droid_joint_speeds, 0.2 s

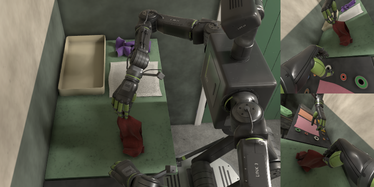R joints 80 37 -84 120 58 -42 30, 428 42 1010, 16 29 -94, 44 83 33, 0, tips 15 34 124, 22 50 126, 3 50 127, -12 47 122, -27 49 109. L joints 76 83 -80 109 119 -51 -46, 427 298 982, 8 -15 -99, -50 85 -17, 50, tips 15 -14 125, 21 -79 126, 4 -80 126, -12 -80 122, -28 -81 110. Torso joints 425. Base. Camera 415 799 1959, -4 -67 -74, -100 6 0

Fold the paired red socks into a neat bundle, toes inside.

[-0.52, 0.60, -0.06, 0.34, -0.48, 0.50, -0.10, 1.00, 0.000, 0.000, 0.000, 0.000, 0.000, 0.000, 0.000, 0.000, 0.000, 0.000, 0.000, 0.000, 0.000, 0.000, 0.000, 0.00, 0.00, 0.00, -0.01, 0.01, 0.00, -0.01, 0.48, 0.000, 0.000, 0.000, 0.000, 0.000, 0.000, 0.000, 0.000, 0.000, 0.000, 0.000, 0.000, 0.000, 0.000, 0.000, 0.000, 0.000, 0.000, 0.00]
